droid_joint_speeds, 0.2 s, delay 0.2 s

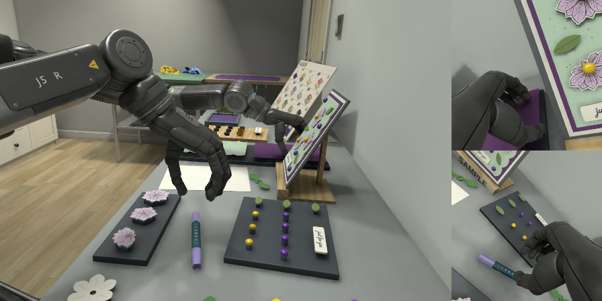R joints 94 40 -75 100 60 -77 50, 593 -145 96, 0 1 -100, 99 16 0, 28, tips 14 25 124, 21 68 125, 4 69 125, -13 69 121, -28 71 109. L joints 80 21 -54 47 36 -42 41, 818 220 43, 37 -18 -91, -92 -19 -34, 44, tips 22 -17 124, 21 -76 125, 4 -76 126, -12 -77 122, -27 -79 109. Torso joints 182. Base. Camera 665 -624 325, -5 95 -32, 100 6 3

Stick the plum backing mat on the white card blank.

[0.00, 0.00, 0.00, 0.00, 0.00, 0.00, 0.00, 0.70, 0.000, 0.000, 0.000, 0.000, 0.000, 0.000, 0.000, 0.000, 0.000, 0.000, 0.000, 0.000, 0.000, 0.000, 0.000, 0.00, -0.02, 0.00, 0.02, -0.04, -0.02, 0.04, 0.55, -0.017, -0.002, -0.004, 0.000, 0.000, 0.000, 0.000, 0.000, 0.000, 0.000, 0.000, 0.000, 0.000, 0.000, 0.000, 0.000, 0.000, 0.000, 0.00]
